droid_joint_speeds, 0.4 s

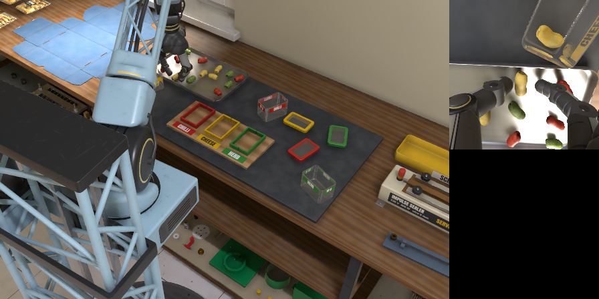R joints -20 56 13 85 -18 42 -42, 731 355 39, 0 -2 -100, 12 99 -2, 32, tips 0 -29 176, 30 124 157, 0 27 177, -30 124 157. Torso joints 488. Base. Camera -445 -563 1119, 61 37 -70, 52 -86 0

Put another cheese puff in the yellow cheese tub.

[0.00, 0.00, 0.00, 0.00, 0.00, 0.00, 0.00, 0.84, 0.000, 0.012, 0.000, 0.000, 0.000, 0.000, 0.000, -0.014, 0.000, 0.000, 0.000, 0.000, 0.000, 0.000, 0.000, 0.000]
